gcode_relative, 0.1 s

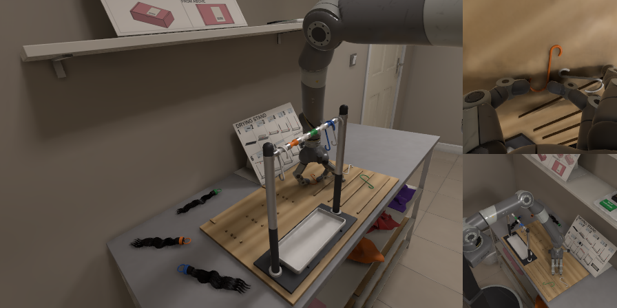R 502 -359 17, -3 -4 -100, -79 -61 5, 27, tips 0 -28 157, 30 110 168, 0 22 160, -30 110 168. Base. Camera 314 541 588, 49 -76 -42, -86 -49 -12

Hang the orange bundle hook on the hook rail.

G91 G1 X0.2 Y1.0 Z10.8 A0.2 B-0.3 C0.5 S12.2
M100 (index) 0.0 -2.1 1.1
M100 (ring) 0.0 -2.1 1.1
